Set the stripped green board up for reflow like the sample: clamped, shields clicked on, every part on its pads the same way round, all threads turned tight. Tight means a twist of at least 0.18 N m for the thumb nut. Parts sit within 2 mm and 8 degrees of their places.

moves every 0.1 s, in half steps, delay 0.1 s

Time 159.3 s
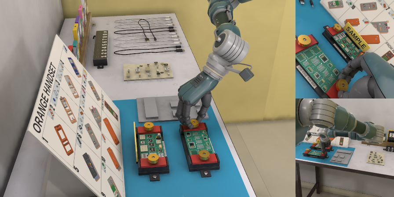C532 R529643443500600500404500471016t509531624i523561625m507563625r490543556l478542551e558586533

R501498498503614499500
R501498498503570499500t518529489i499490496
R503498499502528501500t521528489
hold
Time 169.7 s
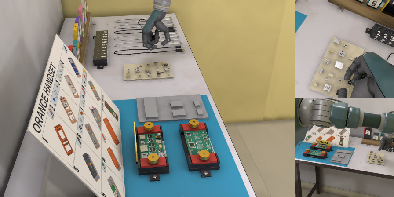C532 R507633544540588473409541500008t517529606i518561607m506544574r490540566l478539559e589558568

R490504563497510492500r500500501
R495502535498506495500t500499501m500500501r500500501
R499500513
hold
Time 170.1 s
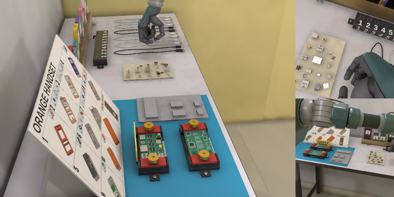C532 R504634558543584467411546504005t517532606i518561607m507544574r490540566l478539560e584560566

hold
hold
hold
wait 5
R494496476510496513500t500495501i499504501
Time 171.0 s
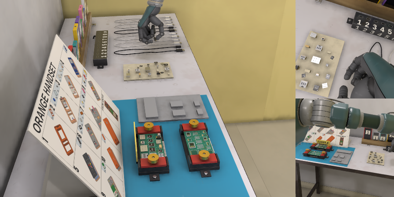C532 R504634558543584467412546505005t518533606i518561607m506544574r490540566l478539560e584560566

R488496450519492527500
R481496424531486542500i499504500
R478496409536484551500t500499500
R477516407533484552500e513496505
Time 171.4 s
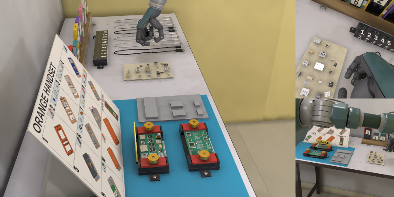C532 R501635551530593480405531504011t518528607i517565608m506544574r490540566l478539560e589558568

R482548422525486545500
R488566448516490530500
R497566475
R500544494502498505500
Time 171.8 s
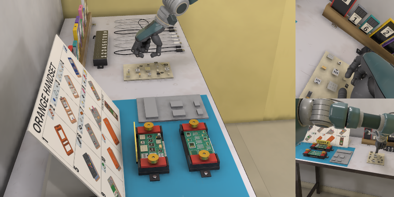C532 R496642536501600499400501498012t518528607i517566608m506544574r490540566l478539560e589560568

hold
hold
R503498499
hold
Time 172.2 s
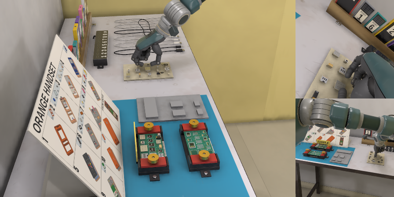C532 R495648535499600500400499497012t518528607i517566608m506544574r490540566l478539560e588562567

R503500499
R503508499
R504516501
R502518501
R502514501
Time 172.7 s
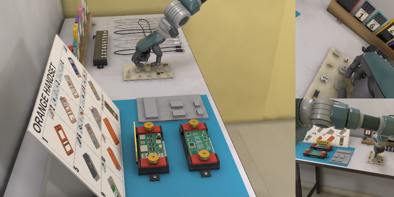C532 R495650535499600500400499497012t518528607i517566608m506544574r490540566l478539560e588563566

hold
hold
hold
R503498497
Rt500501499
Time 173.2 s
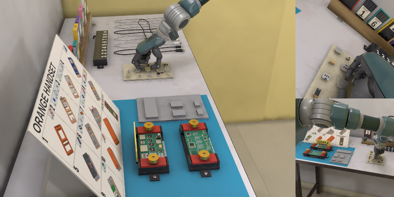C532 R495652536499600500400499497012t518528607i517566608m506544574r490540566l478539560e587564566

Rt500505499i501495500
Rt500505500
Ri501495500
Ri500495500
Rt500497499i500499499l501500499
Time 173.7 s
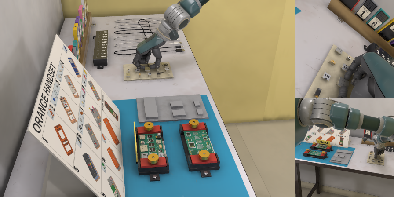C532 R496652536499600500400499497005t518533607i518562608m506544574r490540566l478539560e587564566

Rt500498499i500499499m500500498r500500498l501500498
Rt500501499i500498499m500500497
Ri500498500r500500498l500500498
R501494498m500500498r500500498
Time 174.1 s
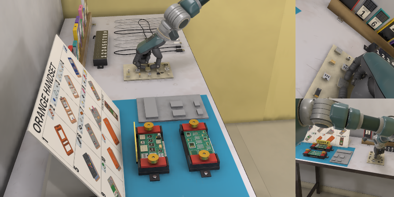C532 R496652536499600500400499497006t518531606i518560607m506544572r490540564l479539558e587564566

R503486499
R503484499t500501499l500500499
hold
hold
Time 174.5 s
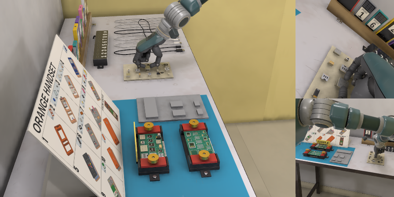C532 R496650536499600500400499497006t518532607i518560608m506544571r490540563l479539557e588563566

hold
R501476496
R503454493
R511438468
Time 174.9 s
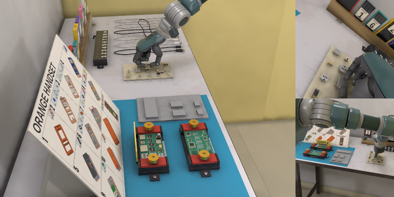C532 R496649536499600500400499497006t518532606i518561608m506544571r490540563l479539557e588562567

R520444435
R527462399
R532486377e473512487
R536498366
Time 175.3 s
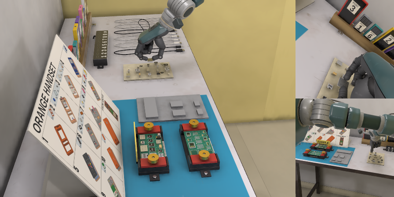C532 R499638525499600500400499497006t518532606i518561608m506544571r490540563l479539557e589560568

R537500364
R537500364
R536500366
R536500366e435540446
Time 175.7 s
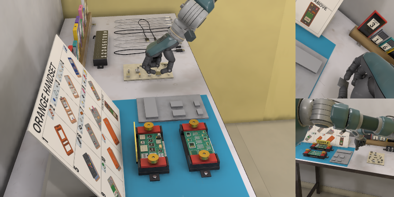C532 R505638498499600500400499497006t518532606i518561608m506544571r490540563l479539557e580567562

R536500366
R536498366
R538500367
R539498365e436546406
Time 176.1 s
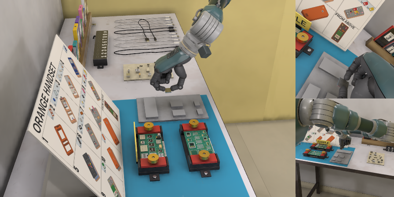C532 R512638471499600500400499497006t518532606i518561608m506544571r490540563l479539557e567576549

R537500364e438542396
R536498366e444538387
R537504370e455540385
R531514383e471538394
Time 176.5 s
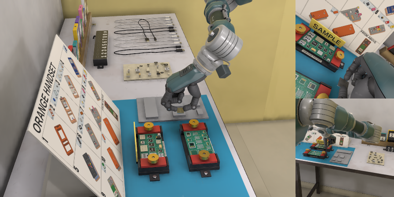C532 R520638444499600500400499497006t518532606i518561608m506544571r490540563l479539557e555585528

R527530405e486536411
R517542442e498528445
R508542473498500499500
R502528494
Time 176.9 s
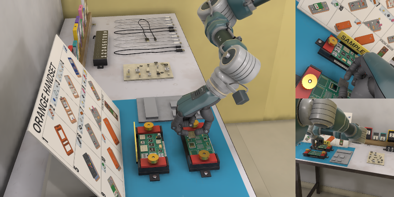C532 R525643425499600500400499497006t518532606i518561608m506544571r490540563l479539557e551592510

hold
hold
hold
R503508499
